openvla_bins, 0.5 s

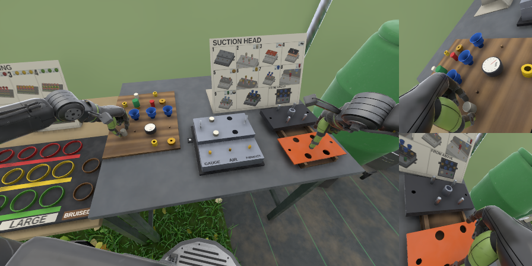R 392 7 556, -1 64 76, 53 -65 55, 59, tips 15 -4 124, 15 98 125, 6 44 74, -10 40 66, -21 39 60. L -296 -11 632, 0 66 75, -36 70 -62, 12, tips 15 -27 125, 15 -66 126, 6 -43 74, -10 -41 66, -22 -39 59. Base. Head 10 49. Camera 507, 0 -66 -75

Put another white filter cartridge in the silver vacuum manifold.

128 128 128 128 128 128 157 128 128 128 128 128 128 128 128 128 128 128 128 128 128 128 128 128 128 128 128 128 0 128 124 127 128 133 127 128 128 128 128 128 128 128 128 128 128 128 128 128 128
